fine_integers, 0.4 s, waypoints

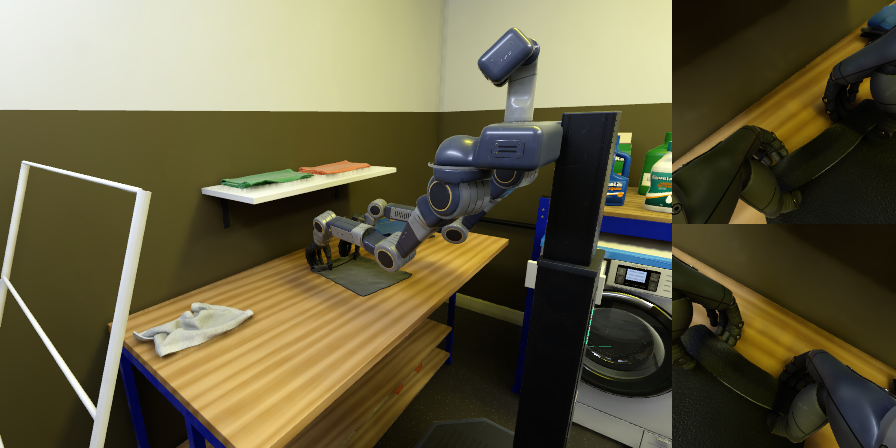R 658 -119 819, -5 21 -98, 100 -1 -5, 46, tips 15 16 124, 21 77 125, 4 77 125, -13 78 121, -27 81 109. L 671 12 819, -9 -20 -98, -97 24 5, 49, tips 15 -15 124, 21 -79 125, 4 -78 125, -13 -80 122, -27 -81 109. Base. Camera -215 949 1354, 63 -72 -28, -76 -65 -3
65789,-11910,81941,-21003,-20786,-1652,4649,1506,1590,12379,2127,7733,12521,402,7746,12502,-1267,7832,12149,-2740,8067,10940,67149,1158,81910,18238,-23069,1449,4872,1513,-1477,12436,2078,-7869,12525,435,-7827,12498,-1290,-7985,12190,-2742,-8140,10947,0,0,0

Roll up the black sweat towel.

65085,-11844,82335,-21929,-21296,-3458,2226,1664,3594,12036,2076,6574,12380,403,7034,12411,-1269,6993,12154,-2745,7146,10945,66331,1333,82195,18972,-23620,3432,3535,1570,-2518,12348,2077,-7070,12528,436,-7254,12464,-1290,-6935,12190,-2751,-7150,10954,-4,1,0
